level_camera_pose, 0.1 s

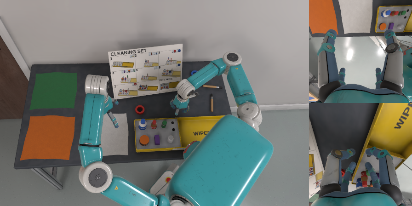R 231 1251 661, 0 100 0, -39 0 -92, 38, tips 0 -26 123, 26 0 124, 0 26 123, -26 0 124. L -132 945 463, 0 100 0, 66 0 75, 126, tips 0 73 123, 73 0 123, 0 -73 123, -73 0 123. Base. Camera 2167, 7 87 48, 100 -8 0
R558813415500600500461500408038t500500500i500500500m500500500r500500500 L467736366500600500566500575126t500500500i500500500m500500500r500500500 B500500500

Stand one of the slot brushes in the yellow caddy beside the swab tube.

R566813422501600499473500404038
